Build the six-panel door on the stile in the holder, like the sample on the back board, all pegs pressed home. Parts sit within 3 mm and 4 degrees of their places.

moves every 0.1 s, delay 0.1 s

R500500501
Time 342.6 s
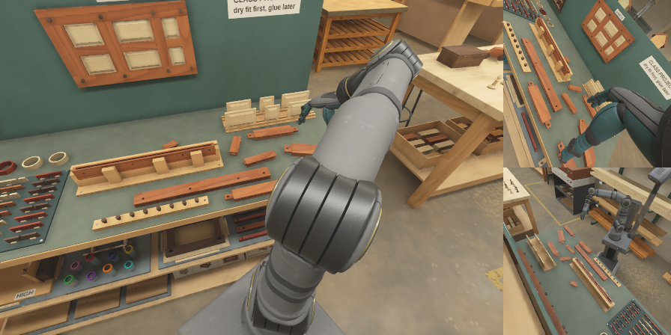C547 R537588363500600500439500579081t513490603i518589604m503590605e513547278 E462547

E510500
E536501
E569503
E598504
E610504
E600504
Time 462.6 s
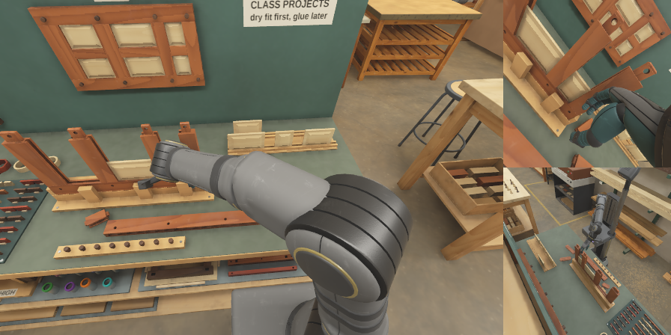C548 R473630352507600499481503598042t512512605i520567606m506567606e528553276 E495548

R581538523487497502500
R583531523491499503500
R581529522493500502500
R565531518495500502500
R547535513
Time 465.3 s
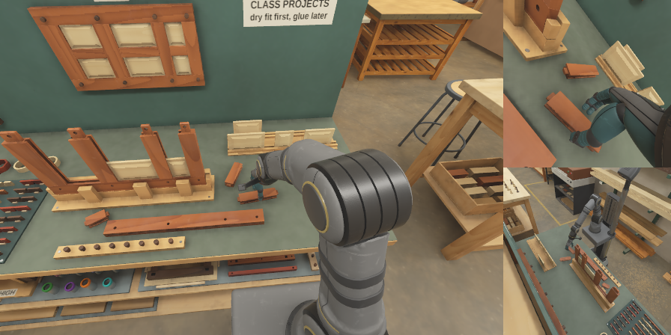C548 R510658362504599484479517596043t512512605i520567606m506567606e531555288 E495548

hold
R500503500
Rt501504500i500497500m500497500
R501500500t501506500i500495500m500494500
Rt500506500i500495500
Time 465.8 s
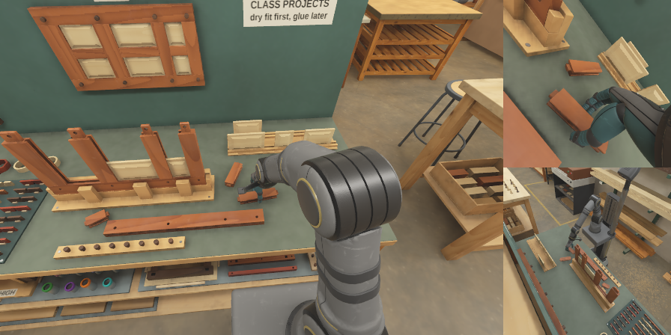C548 R509660362504599484479517596037t513515605i520565606m506564606e530556289 E495548

Rt500505500i500494500m500494500
Rt500504500i500493500m500494500
Rt500504500i500493500m500494500
Rt500500499i500498499m500498499
Rt500506499i500497499m500497499
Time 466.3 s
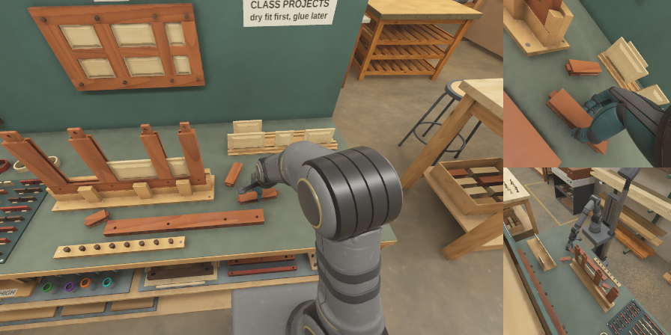C548 R510660362504599484479516596028t513518605i520558606m506558606e530556289 E495548

Rt501512497i500495498m499495497
Rt501516496i499494498m499494497
Rt501515497
Ri499494499m500492498
hold
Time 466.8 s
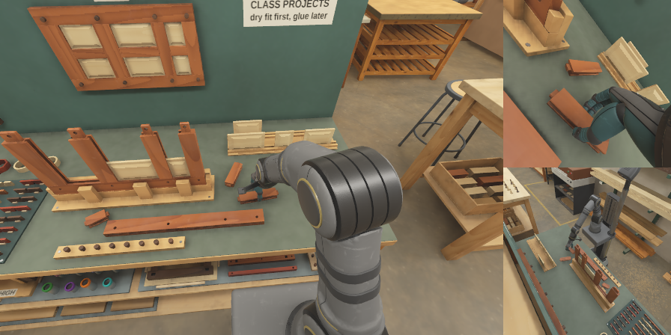C548 R509660362504599484479517596026t512520604i519557605m505559605e530556289 E495548

hold
hold
R501491501
R500480501501500501500
R494461500505498504500
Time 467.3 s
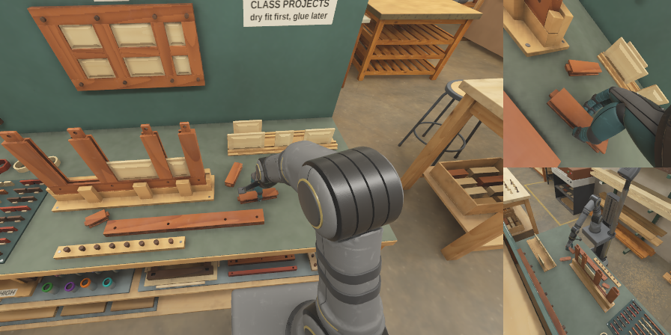C548 R509658362504599484479516596026t512520604i520557605m506559606e531555288 E495548

R487445498510496507500
R479432497515493511500
R474424495520491515500
R470421495522490517500
R469420495524490518500
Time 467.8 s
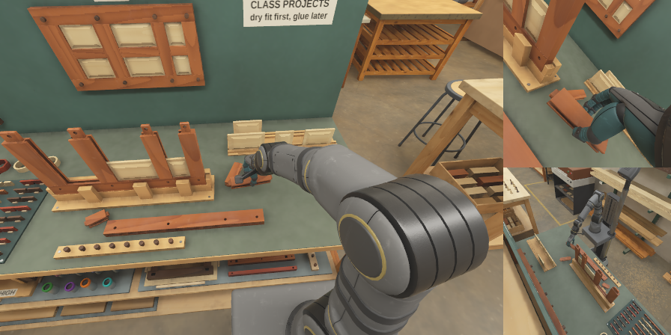C548 R501633361489599504470493595026t512520604i520557605m506559606e540551271 E495548

R466421495525490517500
R464422496525491517500
R459425496526493517500
R455428496526495516500
R448434495527497515500
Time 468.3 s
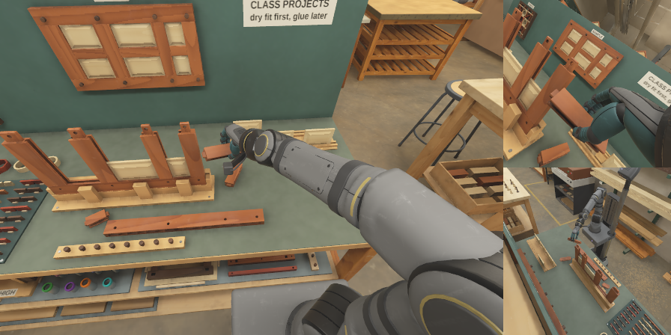C548 R483599361464585537466451580026t512520604i520557605m506559606e550551260 E495548

R442439495528500513500
R435448495529503511500
R430457495528506510500
R428466495527509508500
R428475495526512507500
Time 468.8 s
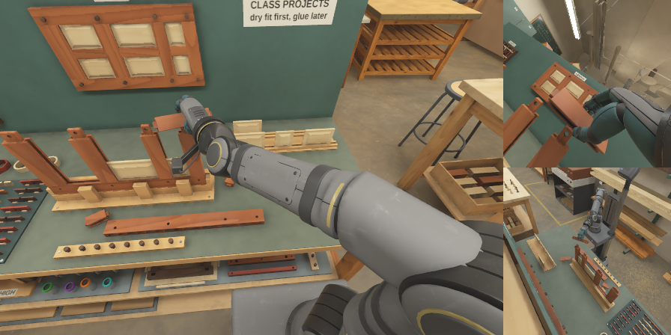C548 R460581360457562565477423559026t512520604i520557605m506559606e543550264 E495548

R433483495524513505500
R439491495522514504500
R445498495520515503500
R450503495519515503500
R455508495517515502500
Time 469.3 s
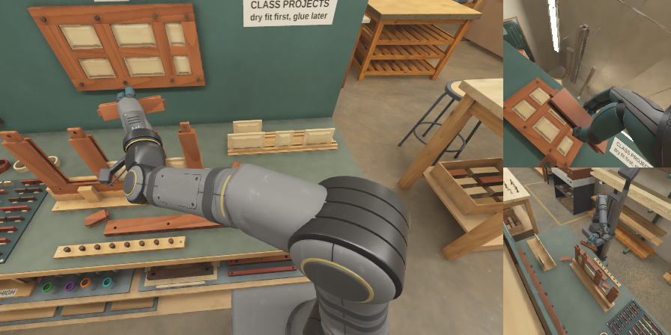C548 R436576359469537587491407536026t512520604i520557605m506559606e521555277 E495548

R459511495516515501500
R463513497515515501500
R466515499514515501500
R472520508511512501500
R479525516508509500500
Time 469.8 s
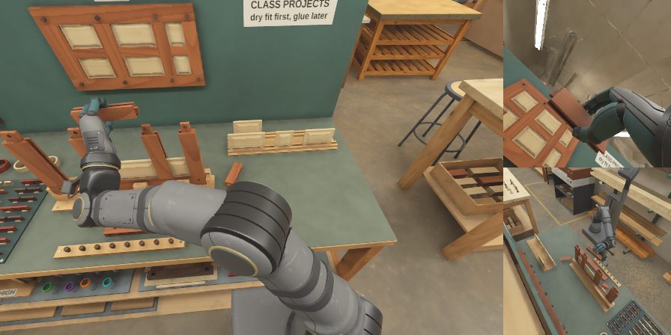C548 R421580358488519597498402519026t512520604i520557605m506559606e500569284 E495548

R487531518
R494534513
R499530507t502513497m499492497
R501524503
hold
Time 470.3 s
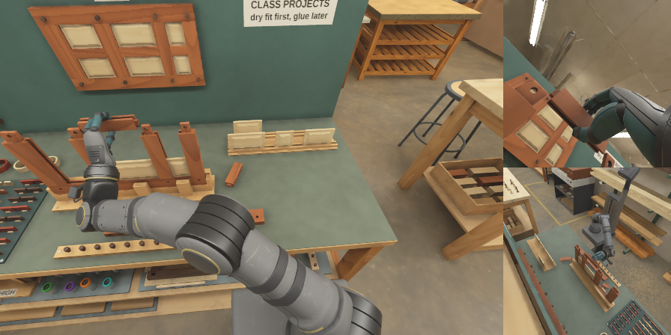C548 R414590360491515599498401515026t513520604i520557605m505558606e489577286 E495548

R501507501
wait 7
R502499500
hold
hold
hold
hold
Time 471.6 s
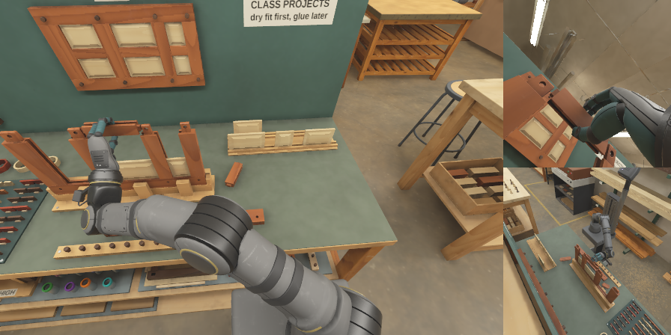C548 R414592360491515598498401515026t513520604i519557605m505558606e488577286 E495548

R501499501501501501500
R500500501501501502500
R500502500
R500505500
R502504500t500514497m500492497
R503503501500501500500
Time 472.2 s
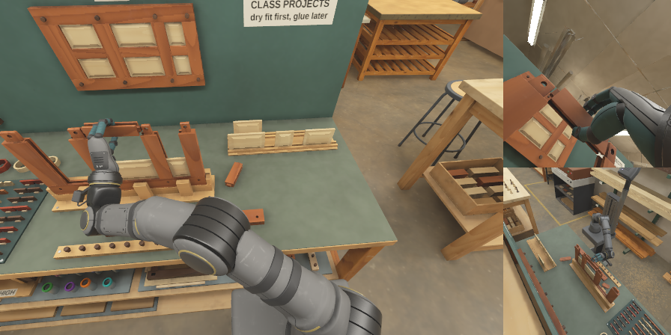C548 R414593360492514599500401514026t513520604i519557605m505558606e487579286 E495548

R503503501500501499500
R502505501500501498500
R501506500500500497500
R501507500
R501507500500500498500
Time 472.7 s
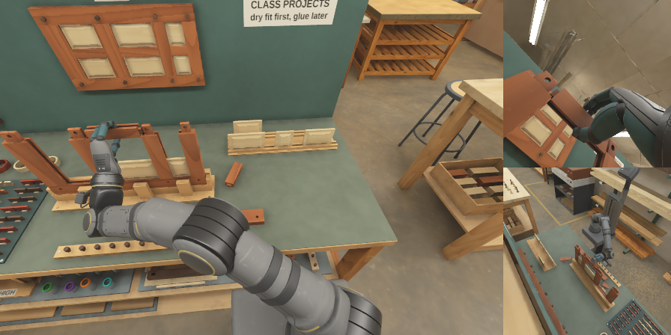C548 R414595360493514599497401514026t512520604i520557605m505558606e487579287 E495548

R501508501
R501507501500500499500
R501505501
hold
hold
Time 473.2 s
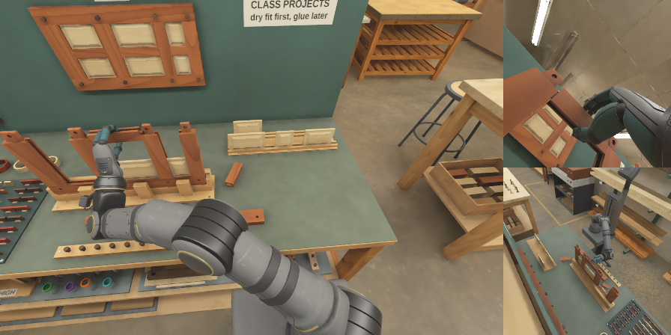C548 R414598360493514599496401514026t512520604i520557605m505558606e487580287 E495548

hold
R501508500
R501518500500500501500
R501531500
R501539500500500502500
R501537500
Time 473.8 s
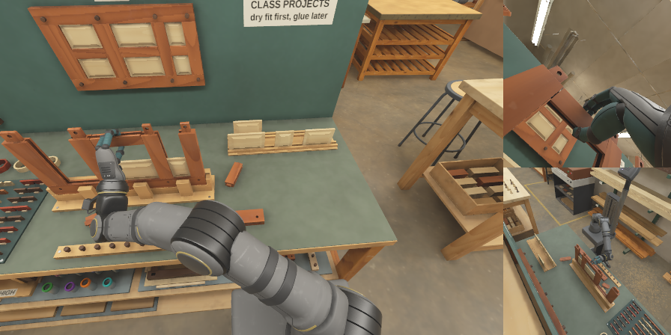C548 R418606363493514599497401514026t512520604i520557605m505558606e488587290 E495548

R501529500500500502500t501511498i500496499m500494498
R501517500t500504499i500499499m500498499
Rt500499500i500501500m500501500
R501502499t500499500i500501500m500501500
R501500499t500498500i500502500m500502500
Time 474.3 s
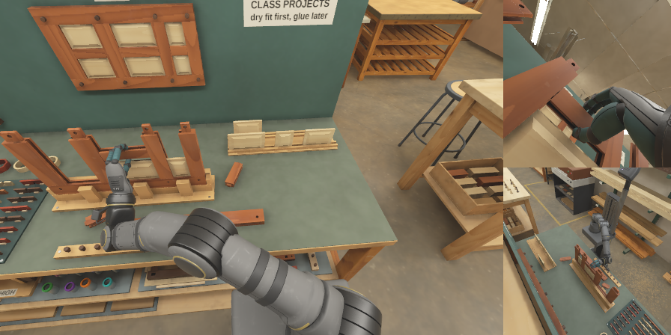C548 R414613360492514599499401514028t512518605i520558605m505559606e483589288 E495548

R501500498t500498500i500503500m500503500
R502501497t500497500i500503500m500503500
R502505497
R502509498
R501512499
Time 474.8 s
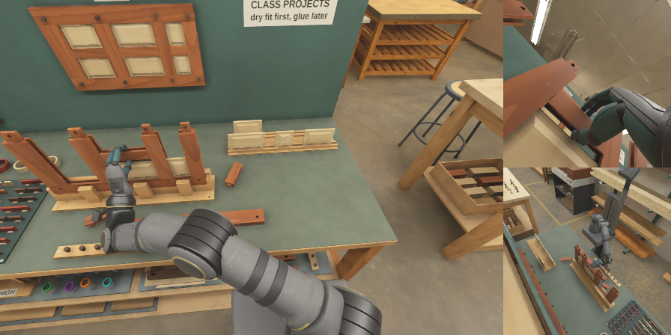C548 R414614359492514599499401514035t512515605i520562605m505563606e482590288 E495548

R501513499
R501510496
R502507494
R502503494t500501500i500501500
hold
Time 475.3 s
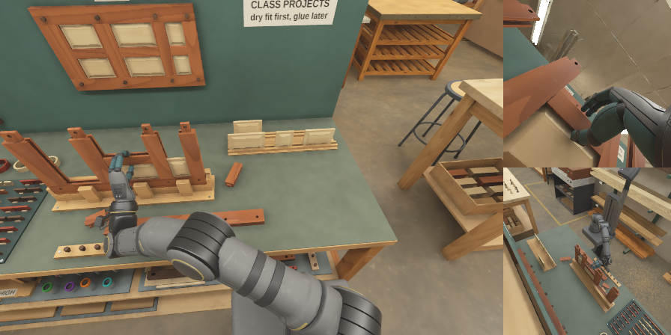C548 R414618357492514599499401514035t512514605i520562605m505563606e481591288 E495548

Rt501502500
hold
hold
R502500491
R505500483499500500500t500503500i500497500m500497500
R517501478496501502500t500504499i500498499m500497499
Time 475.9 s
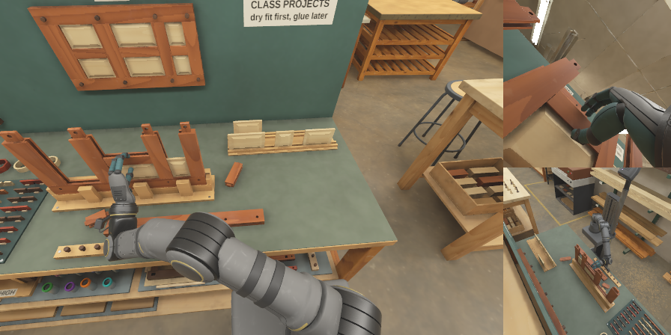C548 R415619356492514599498401514034t513516605i520563605m505563606e481590287 E495548

R532501481492503504500t500502500i500498500m500498500
R547503489487504506500t500504500i500498500m500498500e519462496
R557504497484506507500t501508499i500496500m500496499
R564505501482506507500t500499500i500499500m500499500
R569505504481507508500t500497500i500501500m500501500
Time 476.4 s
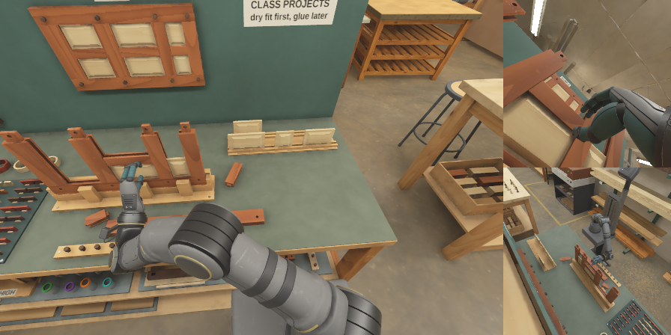C548 R431621350495529596506405529022t513523604i520558605m505558605e489577286 E495548

R574505507480507508500
R577505510479507508500
R581505516478506507500
R583505523477505506500
R584504531476503505500
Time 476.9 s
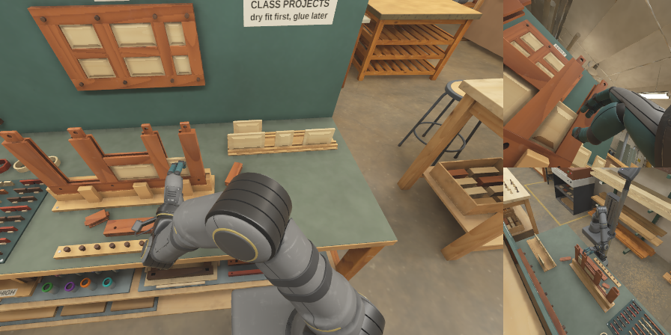C548 R465626357499554584518417554028t513519604i520560605m505560605e511562287 E495548

R583503538476501504500
R580502546477499502500
R577501551477498501500
R573500556478496499500
R571499559479494499500
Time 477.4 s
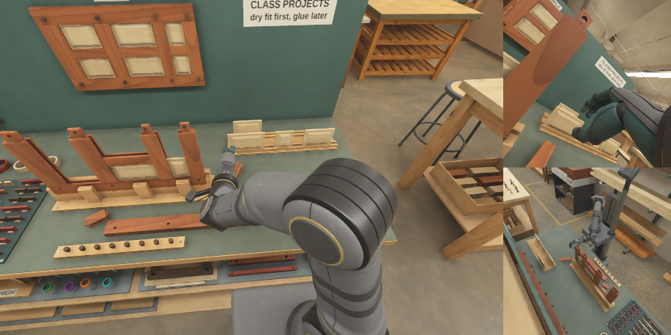C548 R495628374496577563520439576028t513519604i520560605m505560605e530553281 E495548

R571499559480493498500
R572498559480493498500
R571499555480493497500
R568498551481493497500
R563499545483493497500
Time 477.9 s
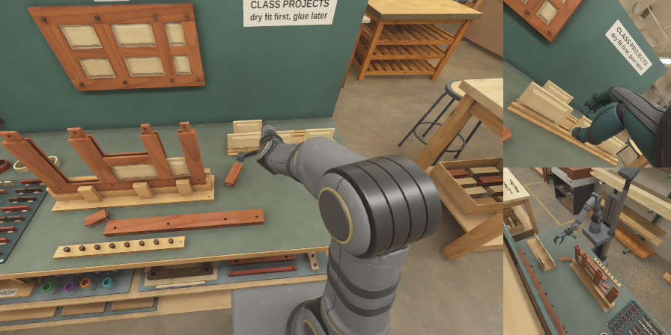C548 R523628396494592539510461592028t513519604i520560605m505560605e535554287 E495548

R558498540485493497500
R555498536487494497500
R553498533487494497500
R550499530488495497500
R546499528489495497500
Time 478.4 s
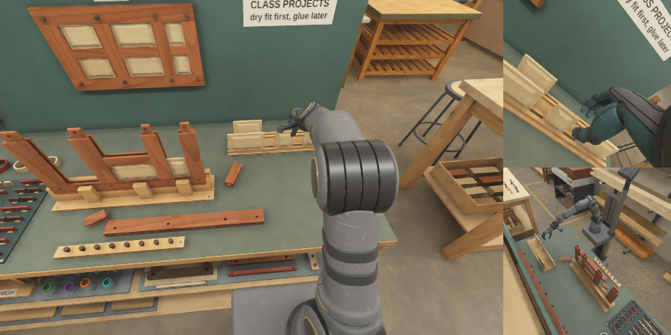C548 R543627409495597522501478598028t513519604i520560605m505560605e536562302 E495548

R542500525490496497500
R539499523491496498500
R535499521492496498500
R532499519493496498500
R529502517494497498500
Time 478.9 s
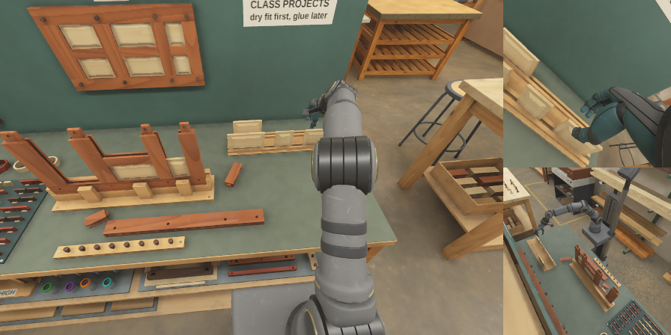C548 R559627418498600508495492600028t513519604i520560605m505560605e542574315 E495548

R527506515494497498500
R523514513495498499500
R518521510496498499500
R511523507
R506519504
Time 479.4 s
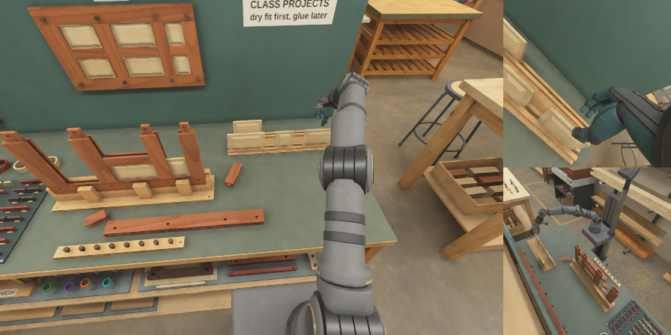C548 R568632423500600501491499600028t513519604i520560605m505560605e549586323 E495548

R502512502
R501506500
hold
hold
hold
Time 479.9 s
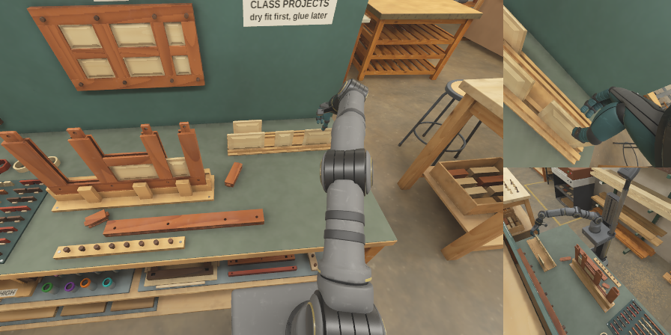C548 R569636424500600500491500600028t513519604i520560605m505560605e550588323 E495548

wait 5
R499500499
hold
hold
R500500500
hold
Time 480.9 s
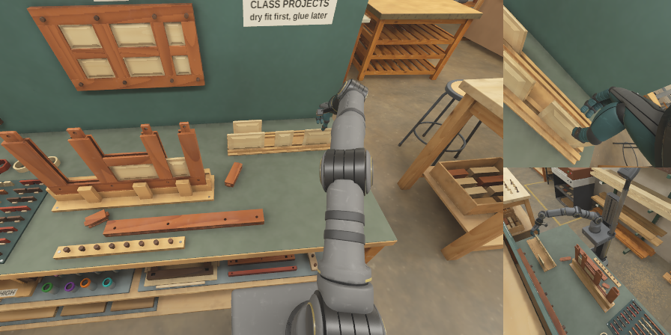C548 R569636423500600500491500600028t513519604i520560605m505560605e549587323 E495548

hold
R501506500
R500512500
R500520500
R500524500
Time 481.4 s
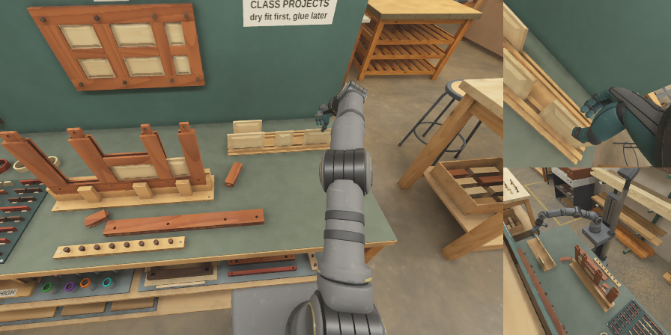C548 R569639424500600500491500600028t513519604i520560605m505560605e549588324 E495548

R500522500
R500518500
R500511500
hold
hold
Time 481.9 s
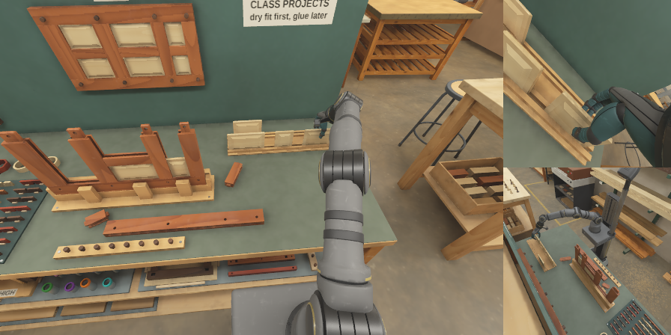C548 R569646424500600500491500600028t513519604i520560605m505560605e549589324 E495548

Rt500503500i500498500m500497500
Rt500505500i500496500m500495500
Ri500496500
Rt500504500i500496500m500495500
Rt500503500i500496500m500495500
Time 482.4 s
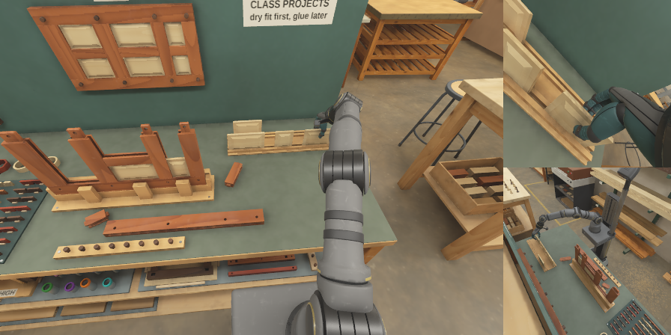C548 R569646424500600500491500600019t513524604i520555605m505554605e549589324 E495548

Rt500503500i500495500m500495500
Rt500504500i500495500m500495500
Rt500499500i500495500m500499500
Ri500495500
Rt500505499i500499500m500497499
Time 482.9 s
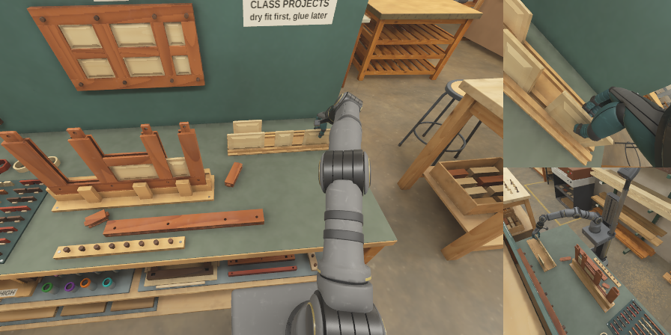C548 R569646424500600500491500600014t513524605i520549606m505550605e549589324 E495548

Rt501512497i499498499m500495498
Rt501516495i499496498m500493497
Ri499494498
Rt501514496m499492497
Ri499493498
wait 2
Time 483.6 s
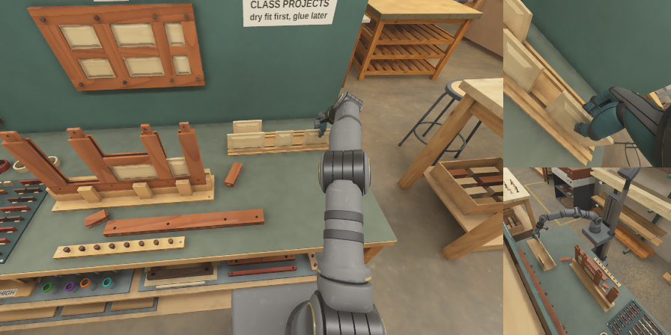C548 R569646424500600500491500600010t513526604i520549606m505549606e549589324 E495548

R500491500
R500481499
R496465497
R490452493
R477444486
R465441478499500501500
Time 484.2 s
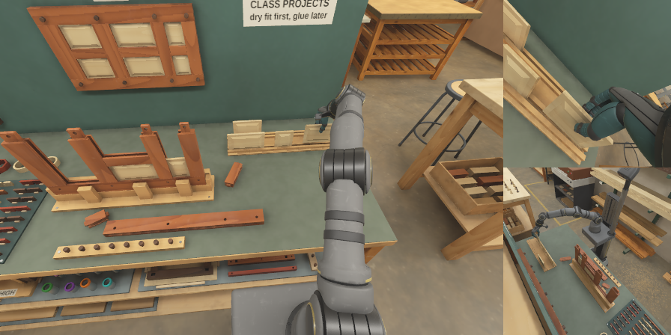C548 R567636422500600500491500600010t513526604i520549606m505549606e547583321 E495548

R456441471
R451440468
R449441466499499501500
R448441466
R446443466
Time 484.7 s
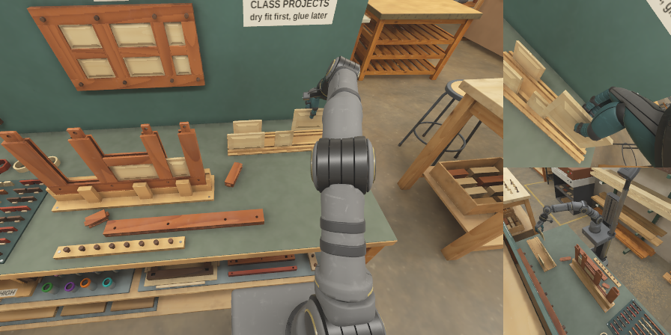C548 R548610410499600500491500600010t513526604i520549606m505549606e537566308 E495548

R445444465
R443446465
R443448464500501499500
R441450464
R440452463
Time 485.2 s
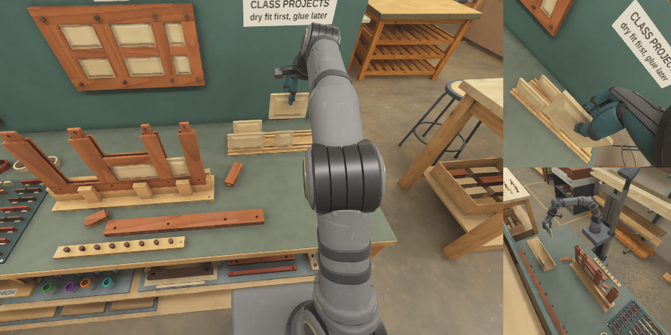C548 R527591398499600500491500600010t513526604i520549606m505549606e531558294 E495548

R439454463
R438455462
R438458462
R439461462
R447467467
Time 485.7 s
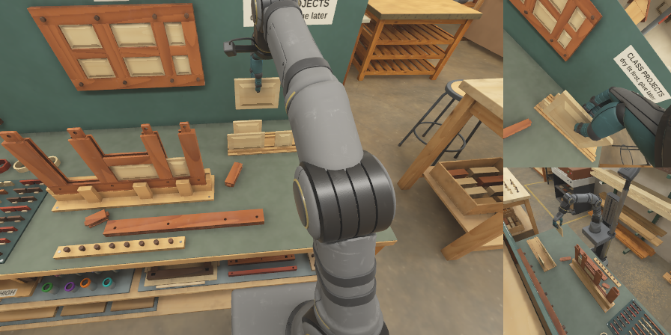C548 R500572381500600500491500600010t513527604i520549606m505549606e527556287 E495548

R457473472
R470481481
R481487487
R490493493
hold
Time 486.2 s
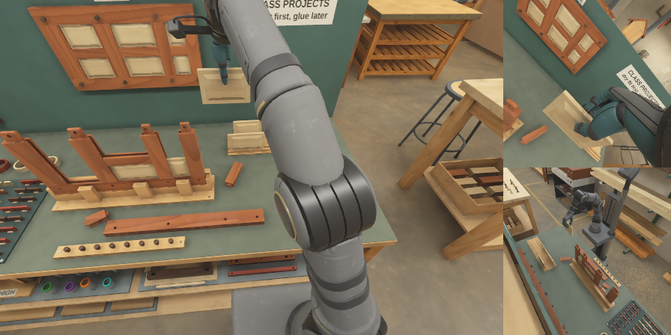C548 R488564374500600500491500600010t513527604i520549606m505549606e523557287 E495548

hold
hold
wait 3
R502499502
hold
hold
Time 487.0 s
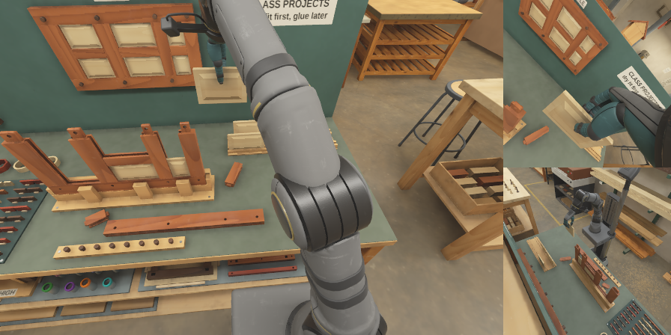C548 R487564373500600500491500600010t513527604i520549606m505549606e523557287 E495548

hold
hold
B500502500
B499508500
R501500500 B497518500
B496528500
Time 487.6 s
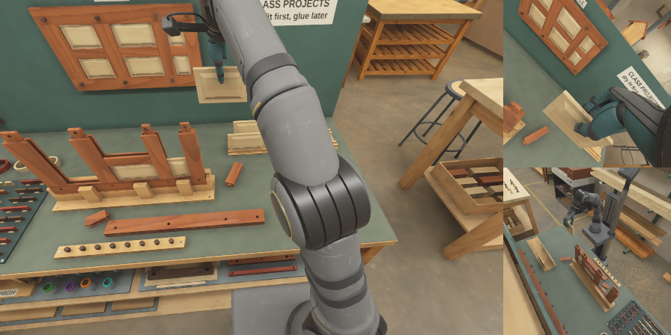C548 R486564373500600500491500600010t513527604i520549606m505549606e520557287 E495548

R498500499500500499500 B495538500
B494546501
B493554501
B492560501
B491565500
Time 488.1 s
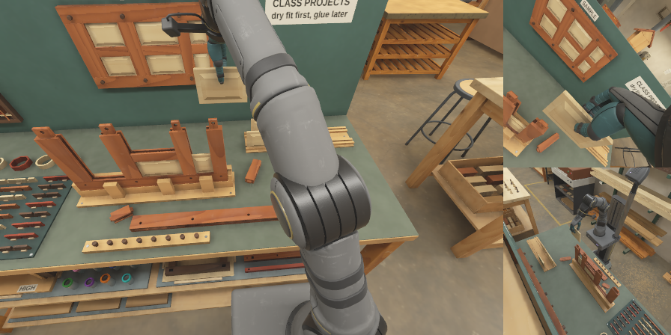C548 R471559370500600500492500600010t513527604i520549606m505549606e505552283 E495548

B491569500
B491572501
B490574501
B490574501
B490572500
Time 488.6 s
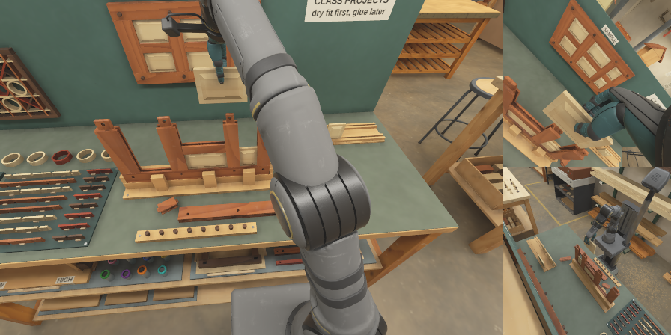C548 R471562368500600500492500600010t513527604i520549606m505549606e506556282 E495548

B491569501
B491565501
B492560501
B493553500
B494545500
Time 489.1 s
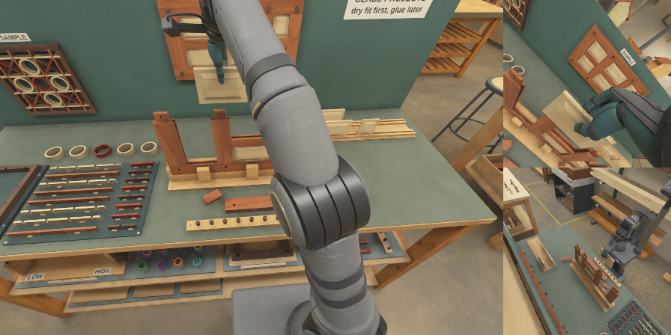C548 R477560370501600500492500600010t513527604i520549606m505549606e509553284 E495548

B495537500
B496528500
B498518500
B499508500
hold
